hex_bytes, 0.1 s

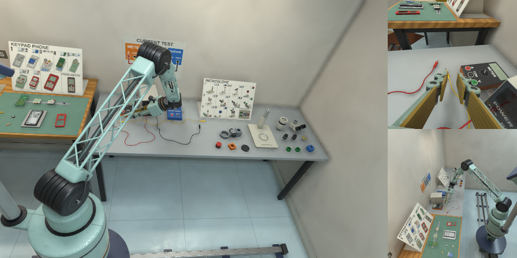R -223 1137 1255, -79 61 12, 19 5 98, 26. Base. Camera 1940, 12 69 72, 98 -17 0

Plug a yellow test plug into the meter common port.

81E7F48878A4817760DA3800800800
